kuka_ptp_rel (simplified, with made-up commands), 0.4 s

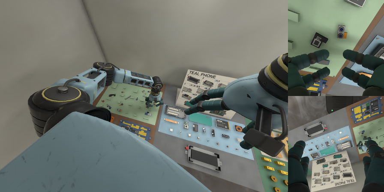R joints 120 31 -79 122 127 -98 5, 280 -55 488, 0 0 -100, 0 100 0, 112, tips 19 -66 131, 19 66 131, -19 66 131, -19 -66 131. L joints 56 41 -89 83 -103 68 -8, 436 190 44, -14 -11 -98, 64 -77 -1, 21, tips 19 18 109, 19 -19 109, -19 -18 109, -19 18 109. Torso joints 885. Base. Camera 111 42 719, 43 33 -84, 60 -80 0

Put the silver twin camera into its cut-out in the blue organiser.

L: PTP_REL {A1 0.10, A2 -0.98, A3 0.12, A4 -1.88, A5 0.23, A6 -0.04, A7 -2.58}
